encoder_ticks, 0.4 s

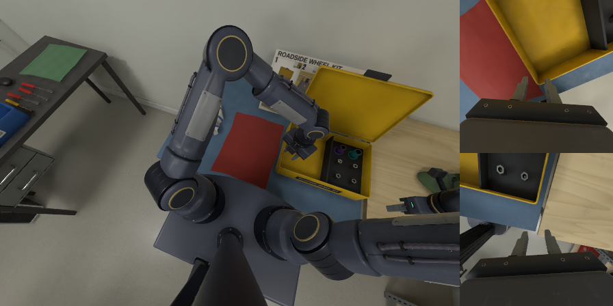R joints 18 13 -38 111 -6 42 -69, 269 -503 195, 0 -1 -100, 31 -95 1, 34. L joints -25 61 31 94 -50 58 50, 363 -124 158, 0 -1 -100, -55 -84 0, 34. Torso joints 577. Base. Head 21 67. Camera 27 18 786, 37 14 -92, 35 -94 0
2250,2198,1613,3307,1983,2529,1267,34,1764,2737,2396,3122,1480,2703,2613,34,577,0,0,2048,2282,2809

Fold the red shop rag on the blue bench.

2078,2199,1667,3449,1863,2447,1372,34,1901,2676,2420,3241,1413,2671,2423,34,576,0,0,2048,2282,2809
